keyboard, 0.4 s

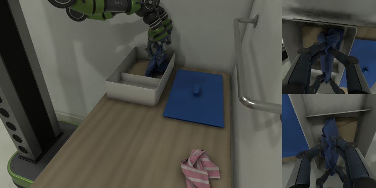R 63 443 924, -7 99 8, -94 -9 32, 0, tips 0 -11 143, 12 7 146, -12 7 146. L 100 442 1035, -7 99 8, 95 9 -31, 0, tips 0 4 142, 12 -11 146, -12 -12 146. Base. Camera 574, 0 58 81, 100 1 0

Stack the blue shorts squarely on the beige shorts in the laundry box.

R> a16 f3 w5 k1 l2 x1 L> a16 f2 w4 k1 l2
